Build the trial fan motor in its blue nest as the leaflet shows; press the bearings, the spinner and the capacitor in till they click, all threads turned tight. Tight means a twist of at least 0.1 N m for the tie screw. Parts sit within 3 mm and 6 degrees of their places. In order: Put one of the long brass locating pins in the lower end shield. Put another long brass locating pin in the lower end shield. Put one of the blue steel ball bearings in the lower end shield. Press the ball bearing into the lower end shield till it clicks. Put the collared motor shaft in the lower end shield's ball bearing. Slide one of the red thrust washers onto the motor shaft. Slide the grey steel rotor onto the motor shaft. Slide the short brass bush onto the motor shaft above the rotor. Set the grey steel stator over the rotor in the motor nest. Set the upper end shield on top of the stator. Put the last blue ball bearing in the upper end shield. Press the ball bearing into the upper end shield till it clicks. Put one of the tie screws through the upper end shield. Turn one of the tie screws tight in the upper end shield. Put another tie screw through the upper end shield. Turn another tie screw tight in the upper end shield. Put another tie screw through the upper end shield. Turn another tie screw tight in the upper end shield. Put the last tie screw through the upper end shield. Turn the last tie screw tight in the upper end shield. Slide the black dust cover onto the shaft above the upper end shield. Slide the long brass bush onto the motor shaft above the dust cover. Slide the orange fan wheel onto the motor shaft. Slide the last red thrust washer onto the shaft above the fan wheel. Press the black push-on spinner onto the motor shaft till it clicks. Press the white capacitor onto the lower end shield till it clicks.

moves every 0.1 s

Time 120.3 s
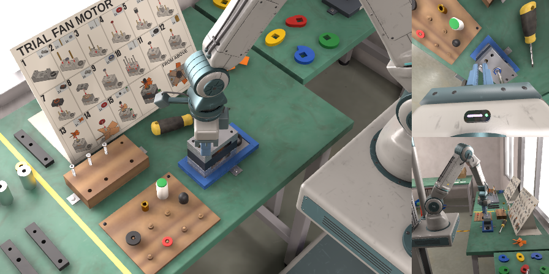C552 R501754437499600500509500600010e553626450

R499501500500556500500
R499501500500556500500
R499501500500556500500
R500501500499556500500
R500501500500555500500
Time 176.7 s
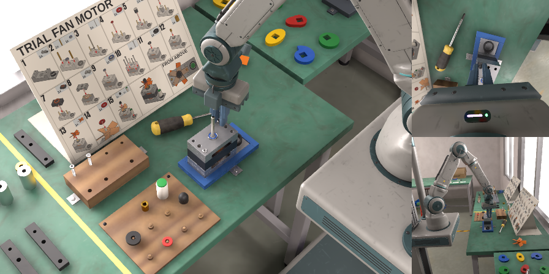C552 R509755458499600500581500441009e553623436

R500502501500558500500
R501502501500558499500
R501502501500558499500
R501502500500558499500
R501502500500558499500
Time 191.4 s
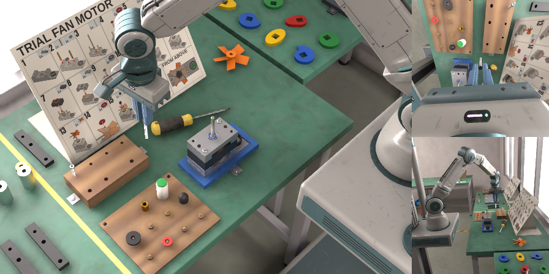C552 R471735443500600500418500557010e546631448

R530502503500464500500
R531502503500464500500
R531502503500465500500
R529502503500466500500
R527502503500468500500
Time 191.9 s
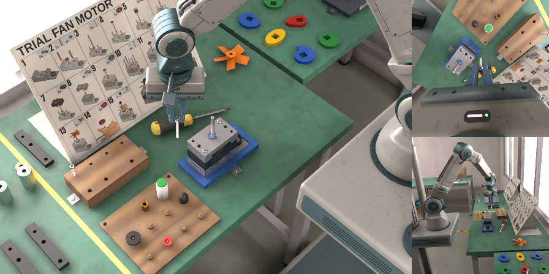C552 R487737444499600500400499493010e557624453

R521502502500475500500
R514500501500484500500
R507500501500492499500
hold
R500500500500500500500
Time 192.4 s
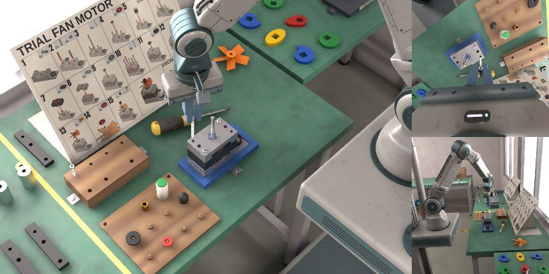C552 R494737445500600500406500466010e562623455

hold
hold
R500503500
R500505500
R500506500499500499500
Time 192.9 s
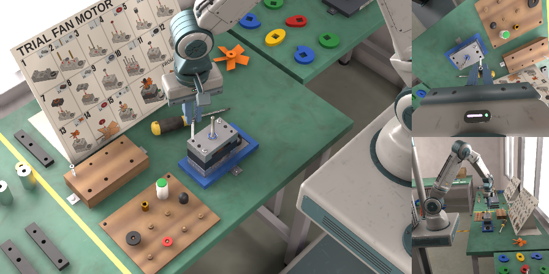C552 R494738445500600500406500467010e561623455

R500505500
R500505500
R500505500
R500506500
R500506500
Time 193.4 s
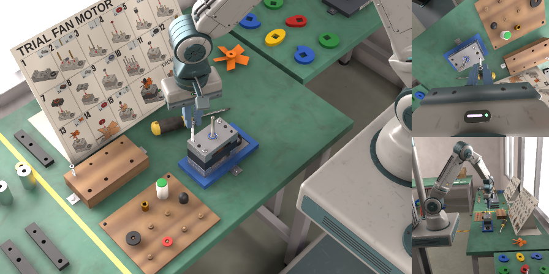C552 R494741445501600499406500467010e559625456

R500506500
R500505501
R500505501
R500506500
R500506500
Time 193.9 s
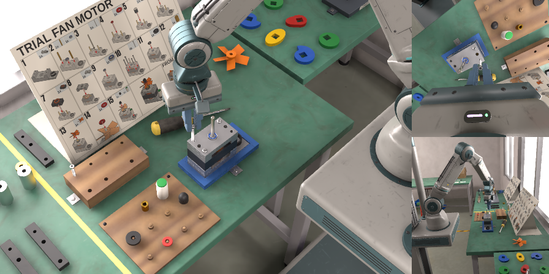C552 R494744445501600499406500467010e557626457

R500505500
R500505500
R500506500
R500506500
R500505500
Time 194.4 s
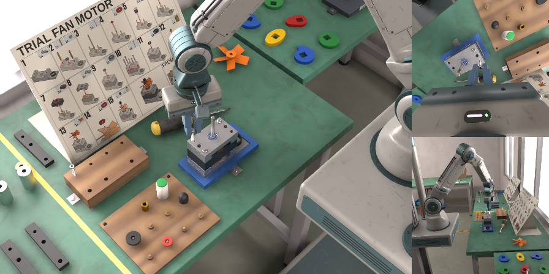C552 R494748445501600499406500467010e555627457

R500505500
R500506501
R500506501
R499505500
R499506500
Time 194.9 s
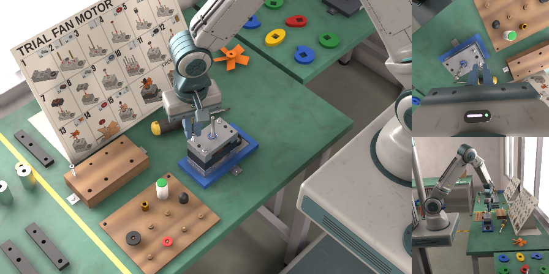C552 R494750445501600499406500467010e554629458

R499507500
R500506501
R500506501
R499506501
R499506501
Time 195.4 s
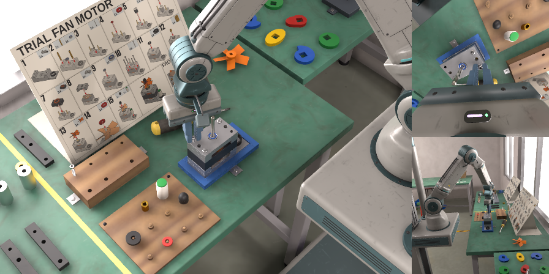C552 R494754445501600499406500467010e552630458

hold
hold
R500500501
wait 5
R499500502501525501500
R499500502501550501500
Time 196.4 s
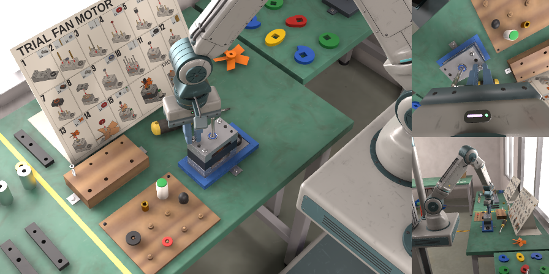C552 R494754444500600499402500480010e551630457

R499500502501559501500
R499500502500559500500
R499501502500559500500
R499501502500560500500
R499501502500560499500
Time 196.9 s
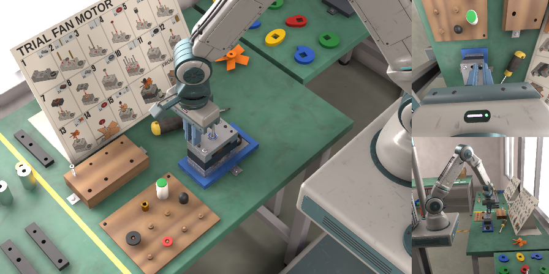C552 R494754444499600499438500579010e550627445

R499501502500560499500
R499501502500560500500
R499501502500560500500
R499501502500560499500
R499501502500560499500
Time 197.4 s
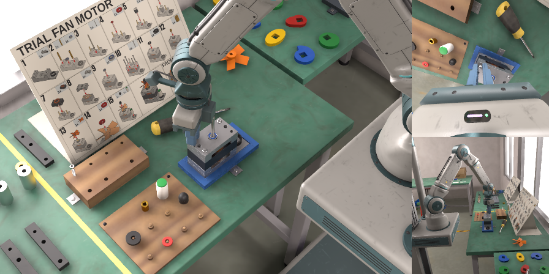C552 R494754445500600499543501590010e547626435

R499501502500560500500
R499501502501560500500
R499501502501560500500
R499501502500560500500
R499501502500560500500
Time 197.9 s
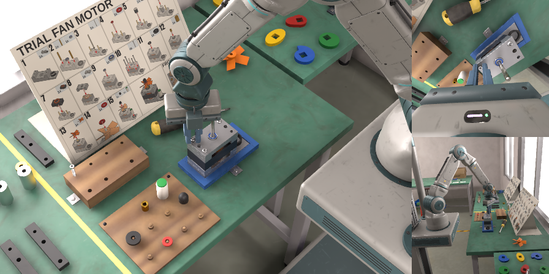C552 R494754445499600499600501501010e546627424

R499501502500560500500
R500502502500560500500
R499502502500556499500
R499501502501536499500
hold
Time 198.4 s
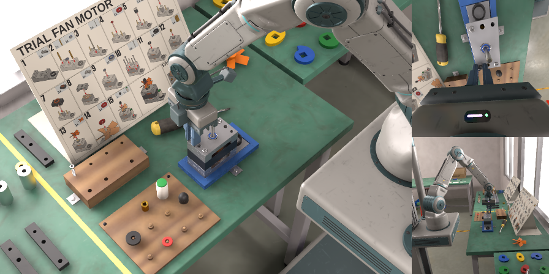C552 R494754445500600499560499420010e543630414

hold
hold
R499500502500477501510
R499500502500453501500
R500499502500443501500
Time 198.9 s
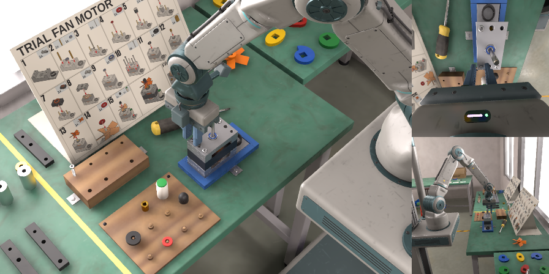C552 R494754445500600499580500441020e544629418

R500499499501443501500
R500499499501443501500
R500500500500443500500
R500500500500443500500
R500499500500443500500
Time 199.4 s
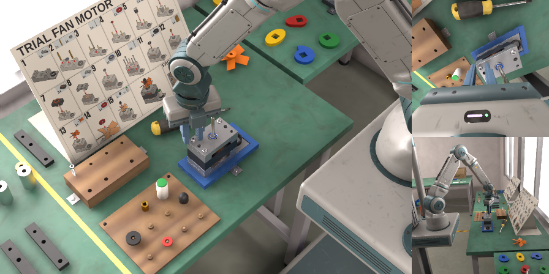C552 R494754445499600500590501543020e546627428

R501499500500443500500e503499516
R500500501500443501500
R500500500500443501500
R500499500500444500500
R500500500500444500500
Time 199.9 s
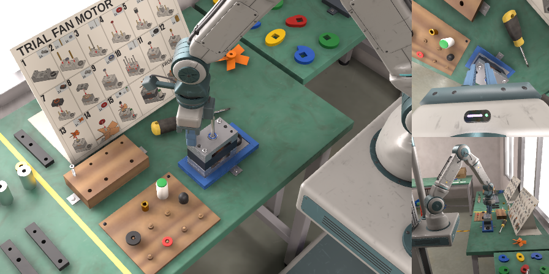C552 R494754445499600500505500600020e548626438

R500500500501443500500
R501500500501443501500
R501500500500443501500
R500500501500443500500
R499500501500443500500
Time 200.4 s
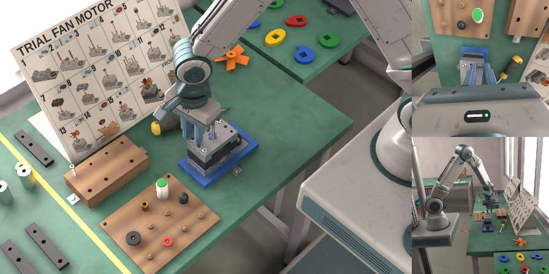C552 R494754445499600500414499551020e550628449

R500500500500444500500
R500499500501444501500
R500500500500443501500
R501500500500451500480
R500500501500491500500
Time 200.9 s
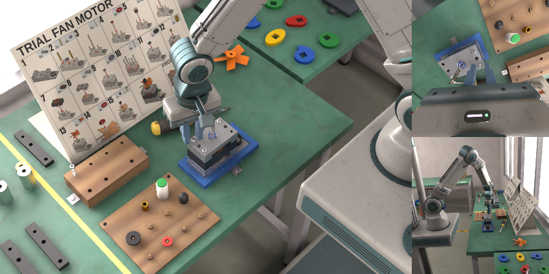C552 R494754445499600500412499453018e552631460

R500500500500534500500
R500501499500555500500
R500501499499559500500
R499501499499559500500
R499501499500559499500
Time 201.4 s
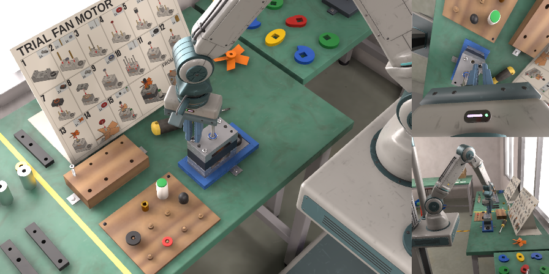C552 R494754445499600500407499538009e551628451

R498501499500558499500
R497501500500558500500
R497501500500559501500
R497501500500559501500
R496501501500559501500
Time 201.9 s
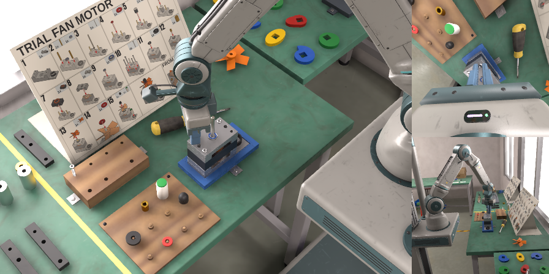C552 R495754445500600500491500600009e549626440

R496501501500559501500e495500477
R496501502500559500500
R496501502500558500500
R497501503501558501500
R497502503501559501500
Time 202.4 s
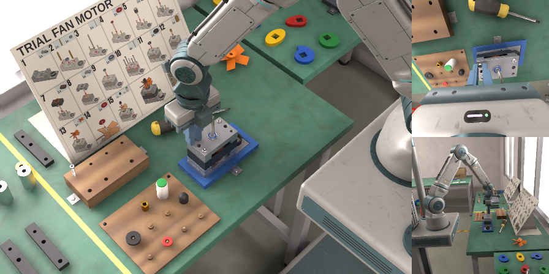C552 R494754444500600499584500554009e547626429

R498502504501559500500
R498502504501559500500
R499502504501559500500
R500502504501559500500
R500502504500559499500
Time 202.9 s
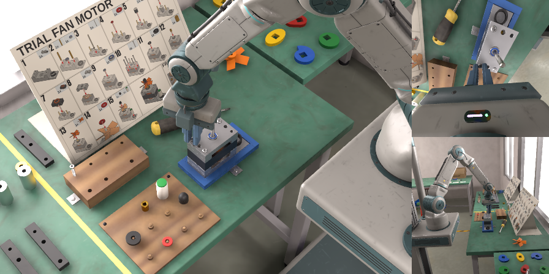C552 R494754444499600499586500450009e545628418

R501502504500559499500
R501502504501559499500
R502502504501558499500
R502502503501558499500
R502502503501555499500
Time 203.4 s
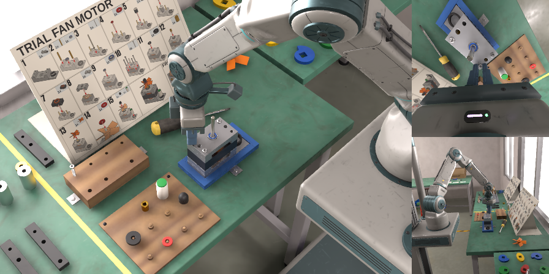C552 R493754445498600499495499400009e542632407

R503502502500535499500
R502502502500513499500
hold
hold
R500500500500500500500
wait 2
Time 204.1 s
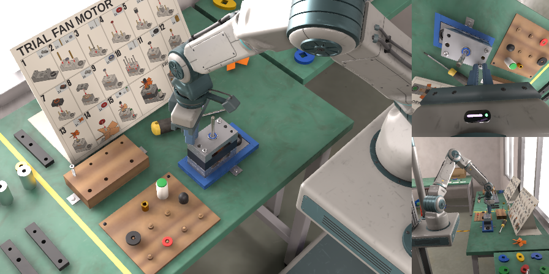C552 R493754445498600499465499406009e542634404

hold
R501501501501476499510
R502502501501453500500
R502501501500444501500
R501500500500444501500
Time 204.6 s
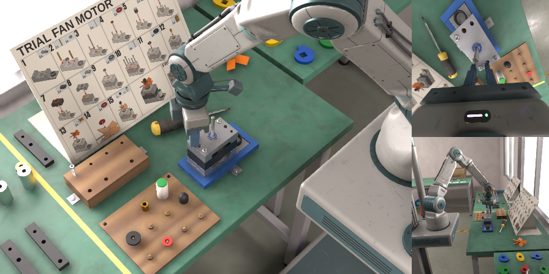C552 R494754445499600500530500405019e543631410

R500500500501444500500
R500500500501444500500
R500499500500444500500
R500499500500444500500
R500500500500444501500
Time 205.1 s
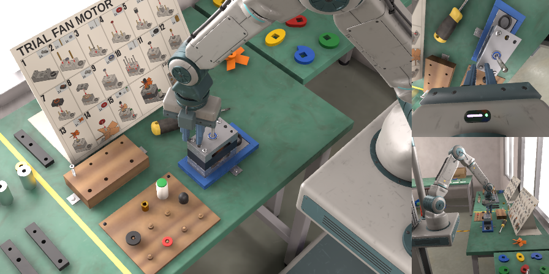C552 R494754445499600500598501480019e545628420

R500500500500444501500
R500499501500445500500
R500499500500445500500
R500500500500444500500
R500500500500444500500
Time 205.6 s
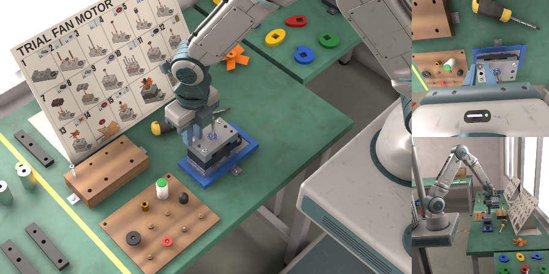C552 R494754445499600500566501575019e547626431

R500500500500444500500
R500500500500444500500
R500500500500444500500
R500500500500445501500
R501500500500445501500
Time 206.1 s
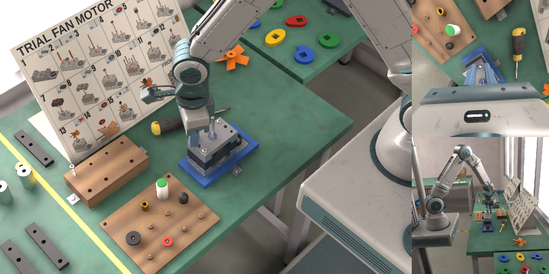C552 R494754445499600500467500594019e549627442

R501499500501444500500
R500499501501444500500
R499500500500444500500
R500500500500444500500
R500500500500444501500
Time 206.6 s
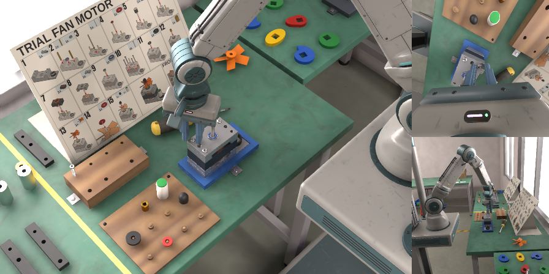C552 R494754445500600500401500517019e551629452

R500500500500445501500
R501500501500452500481
R500500500500492500500
R500501500500535500500
R500501500500555500500
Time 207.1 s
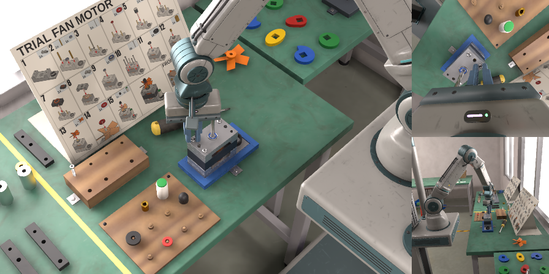C552 R494754445499600500400499502009e551630456

R499501499500559500500
R499501499499559500500
R498501500499559500500
R498501500500559500500
R498501500500559500500
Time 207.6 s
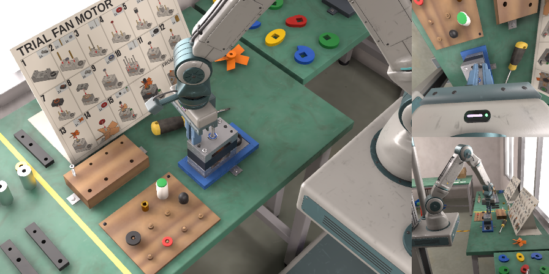C552 R495754445500600500455500589009e550627445

R497501500500560500500
R497501501500560500500
R497501501500559500500e495500477
R497501501500556501500
R497501502500543501500
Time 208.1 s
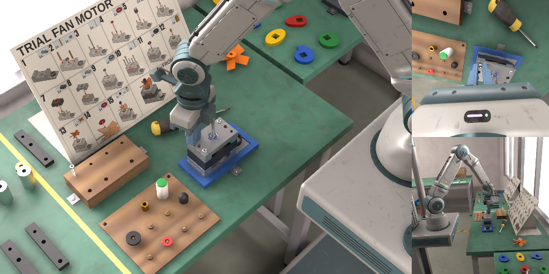C552 R494754444500600499555501584009e548626434

R497501503500529501500
R497501503501523501500
R498501503501521501500
R498501503501520501500
R498501503500523500500
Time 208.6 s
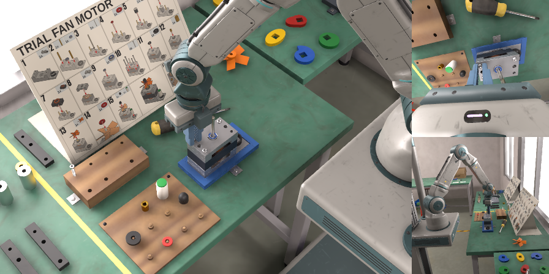C552 R494754444500600499583501555009e547626430

R498502504500537500500
R498502504501551500500
R499502504501558500500
R499502504501559500500
R500502504501559500500
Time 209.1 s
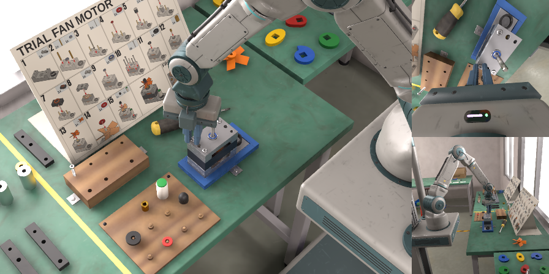C552 R494754444499600499597500474009e545628422

R500502504501560499500
R501502504501560499500
R501502504501559499500
R501502503501559499500
R501502502501560499500
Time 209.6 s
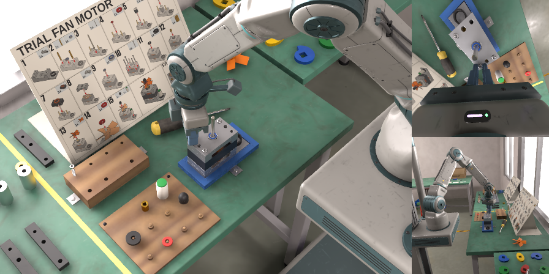C552 R493754444499600499510499401009e543631410

R502502502500560499500
R502502502500555499500
R502502501501535499500
R501502501
hold
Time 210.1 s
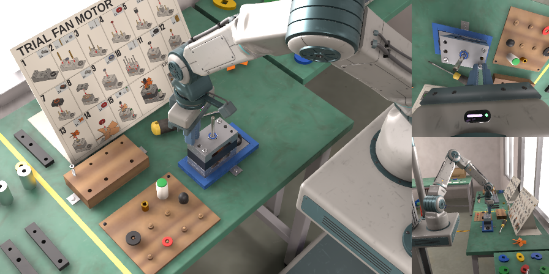C552 R493754445499600500449499414009e541635402

R501502501500501500500
hold
R500500500500500500500
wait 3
R501501500500477500510
R501501501500453500500
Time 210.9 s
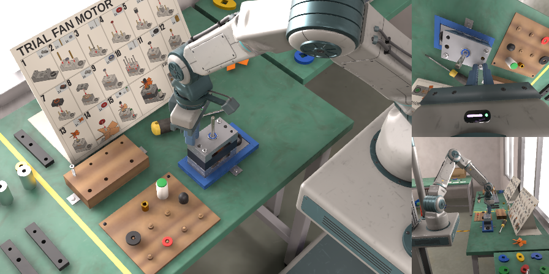C552 R494754445500600500471500404019e541634403

R501501501500443500500
R500500500500442501500
R500500500500442501500
R500499500500443501500
R500499500500443501500
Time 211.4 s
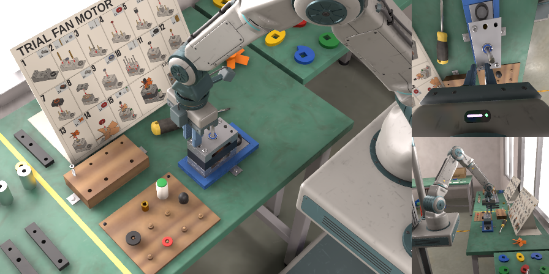C552 R494755445499600500571500430019e544629415

R500499500500442500500
R500500501500442500500
R500500500500443501500
R501500500500443501500
R500500500500442500500
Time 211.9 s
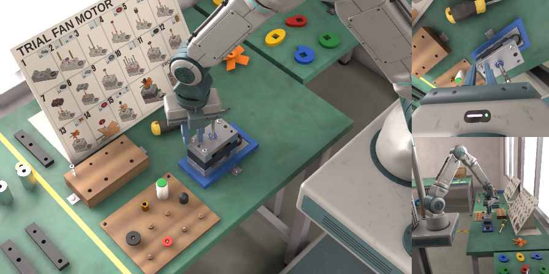C552 R494755445499600500595501531019e546627427

R500500500500442500500
R500499500500443501500
R500499500500443501500
R500500500501443500500
R500500501501443500500
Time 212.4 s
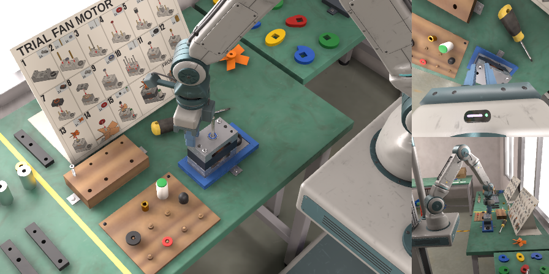C552 R494755445499600500517500599019e548627437

R500500500500442500500
R500500500500442500500
R500500500500443501500
R500500500500443501500
R501500501500443500500
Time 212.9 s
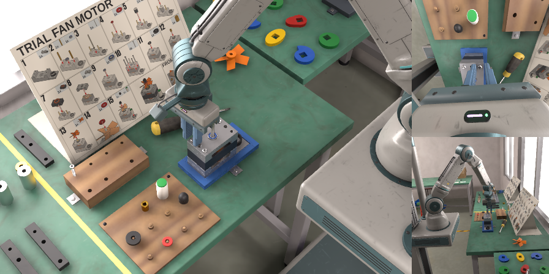C552 R494755445499600500420500560019e550628448

R500500501501442500500
R500499500501442501500
R500500499500443501500
R500500500500451500481
R500500501500491500500
